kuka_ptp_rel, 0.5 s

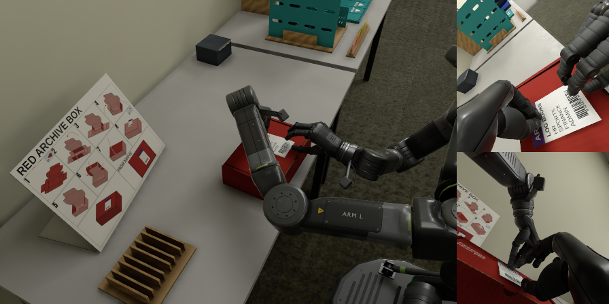R joints 33 12 -61 125 -59 -76 58, 491 -10 892, 87 -3 -50, 50 -2 87, 25, tips 15 27 125, 24 66 125, 6 66 125, -10 40 66, -22 39 60. L joints 88 15 -62 67 92 -78 -38, 590 -5 875, 0 0 -100, -10 99 0, 0, tips 14 -41 124, 21 -49 125, 4 -49 125, -13 -51 122, -27 -53 109. Torso joints 175. Base. Camera 210 781 1647, 39 -61 -69, -86 -51 -3

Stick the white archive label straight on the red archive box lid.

R: PTP_REL {A1 5.53, A2 6.62, A3 15.38, A4 6.31, A5 30.78, A6 -6.19, A7 -8.07}
R: GRIP(55.6)
R: SET_thumb({thumb_x 0.1, thumb_y -15.1, thumb_z -0.2})
R: SET_index({index_x 0.0, index_y 16.5, index_z 0.0})
R: SET_middle({middle_x 0.0, middle_y 15.5, middle_z 0.0})
L: PTP_REL {A1 -0.14, A2 -0.03, A3 -0.04, A4 -0.13, A5 -0.01, A6 0.08, A7 -0.14}
L: GRIP(0.5)
SET_torso({t1 0.9})
